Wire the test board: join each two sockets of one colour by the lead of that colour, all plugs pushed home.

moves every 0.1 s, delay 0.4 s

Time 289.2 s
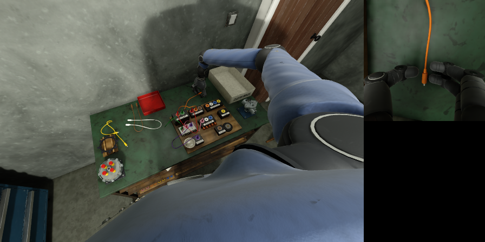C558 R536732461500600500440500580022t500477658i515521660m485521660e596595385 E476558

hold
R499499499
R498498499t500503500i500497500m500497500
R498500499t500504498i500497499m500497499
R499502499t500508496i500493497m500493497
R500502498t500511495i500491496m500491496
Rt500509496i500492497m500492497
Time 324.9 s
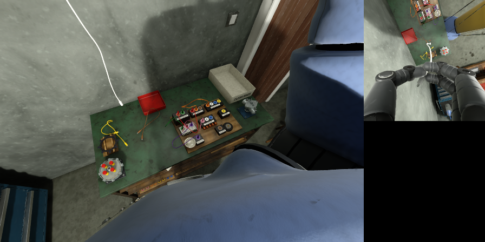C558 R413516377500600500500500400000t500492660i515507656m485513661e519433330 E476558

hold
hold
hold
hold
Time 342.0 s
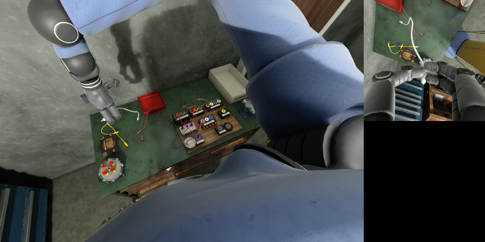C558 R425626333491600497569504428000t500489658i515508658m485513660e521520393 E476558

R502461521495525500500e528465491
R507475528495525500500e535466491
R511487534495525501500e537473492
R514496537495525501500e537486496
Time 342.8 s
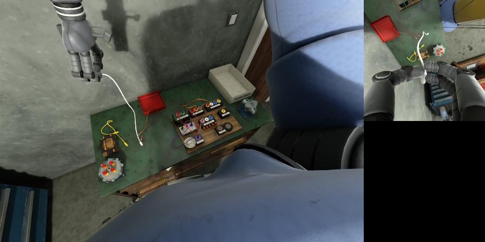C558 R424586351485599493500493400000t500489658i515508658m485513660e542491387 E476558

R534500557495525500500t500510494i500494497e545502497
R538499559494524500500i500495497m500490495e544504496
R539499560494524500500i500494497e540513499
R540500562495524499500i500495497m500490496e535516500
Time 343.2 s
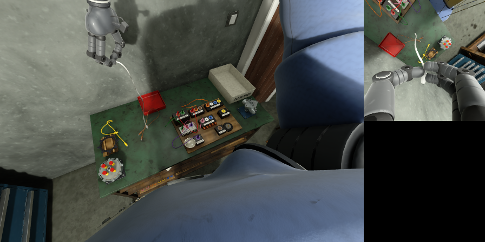C558 R433586370481598491462484409000t500489658i515508658m485513660e558494388 E476558

R541502562494524499500i500494497e530512498
R539501558494523499500t500509494i500495497e524500494
R539500555495522499500t500511494i500494497m500489495e519499494
R535499548495521499500t500510494i500495497m500490495e515506498
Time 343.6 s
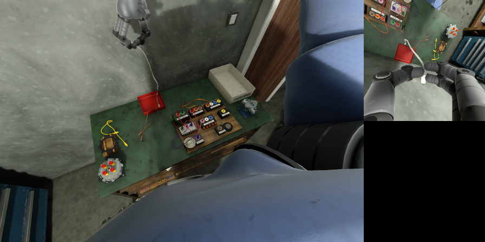C558 R452587401477597489428476435000t500489658i515508659m485513660e577497387 E476558

R531501541494521499500i500494497m500489495e511511501
R527501535494520499500t500512492i500493496m500488494e507509502
R524502530495519498500e504501499
R523504528495519498500t500511493i500494496m500489495e502498498
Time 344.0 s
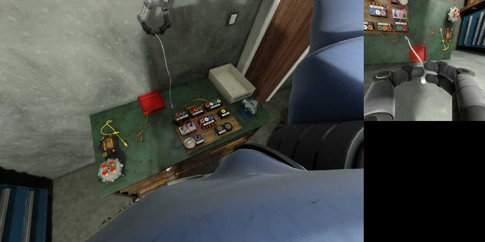C558 R467588424474596488412471463000t500489659i515508659m485513660e588498384 E476558

R522508525495518499500t500509494i500495497m500490495e503506501
R520518520495517499500t500508495i500496498m500491496
R517531516495516499500t500507496i500497498m500492497
R512536510495515499500t500506497i500498499m500493498
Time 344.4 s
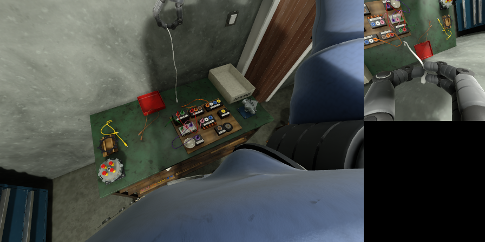C558 R481589443471595487404471499000t500489659i515507659m485513660e593501384 E476558

R507532504495514499500m500493497
R505522499496513499500e505518504
R504509497496512499500e505510501
R503501496497509500500e503506501
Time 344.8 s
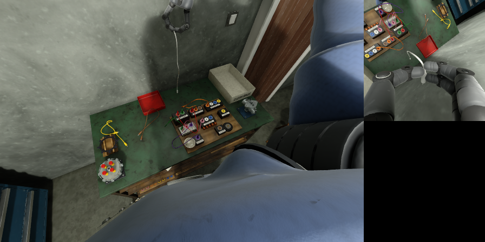C558 R490600452469594486407473526000t500489659i515508659m485513661e596507385 E476558

hold
hold
hold
hold
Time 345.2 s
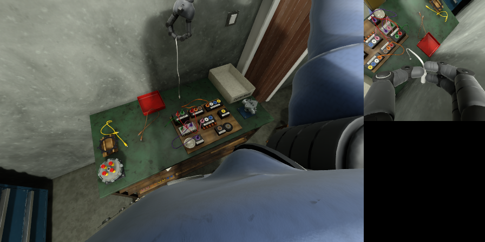C558 R492608452468593485414477545000t500488659i515508660m485513661e599514386 E476558

hold
R500498498
R507501495500501501500
R521507488498502502500
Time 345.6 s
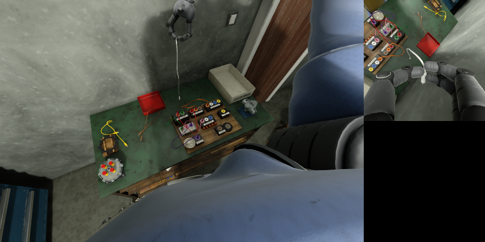C558 R492609453467593486415477547000t500488659i515508660m485513661e599515386 E476558

R536513482496504505500
R547517477494506507500
R553521475491508509500t500507495i500496497m500492496
R553522475489509510500t500509494i500495497m500491495e555533472
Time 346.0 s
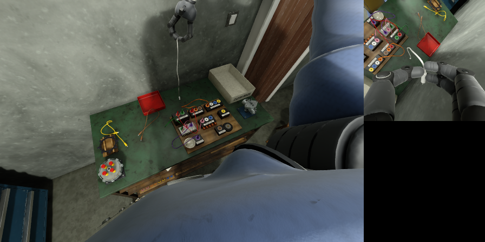C558 R494609452467593486415477547000t500488659i515508660m485513661e602515385 E476558

R551526475488509511500t500510494m500490495e552531469
R546530477488509511500t500509494
R544537478486510511500t500510494i500495497
R539543480485509511500t500509494
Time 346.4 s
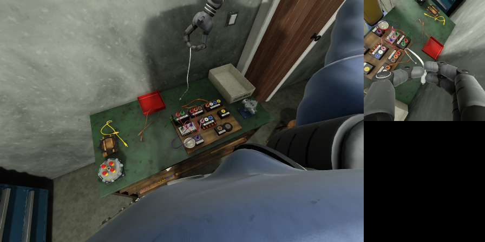C558 R515618442454587480424473559000t500488659i515508659m485513661e624527377 E476558

R532548483486508511500
R523549487487508510500t500507496i500497498m500492497e510525491
R517548490487507510500e501522498
R514547491488505509500e495523505
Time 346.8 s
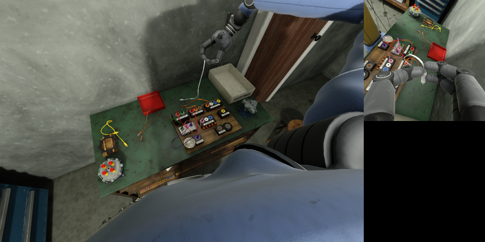C558 R535633433437573472438475574000t500489659i515508659m485513661e645541363 E476558

R513546491489505507500t500508495i500496498m500491496
R512545492490505506500m500492496
R511543492491504506500m500491495
R510543493492503506500m500491496
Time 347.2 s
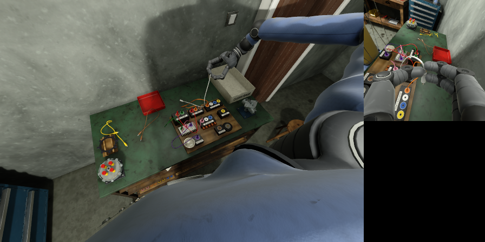C558 R544652429425558467449482584000t500489659i515508659m485513661e651552358 E476558

R509546494493503505500t500509494i500495497m500490495
R508551495495502504500t500510493i500494496
R506551495497501503500t500512493i500493496m500489494
R503548496t500513492m500488494
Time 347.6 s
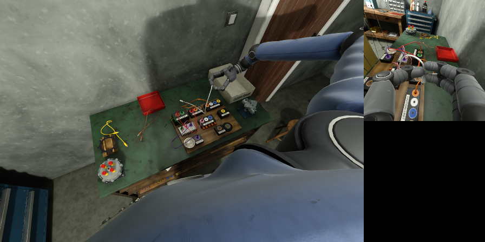C558 R550675425417542463456493590000t500489659i515508660m485513661e648564360 E476558

R501538497500501500500i500493496
R500525498
R500513498t500511493i500494497m500489495
R499504499t500507495i500497498m500492496
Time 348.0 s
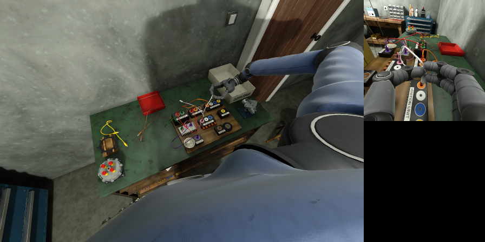C558 R553698424414534461458497591000t500489659i515507659m485513661e641580363 E476558

R499499499t500506496i500498499m500493497
hold
hold
Ri500497498
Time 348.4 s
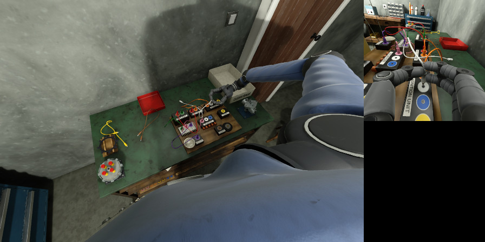C558 R554708423414534462459497591000t500489659i515507659m485513661e635589364 E476558

hold
hold
hold
hold
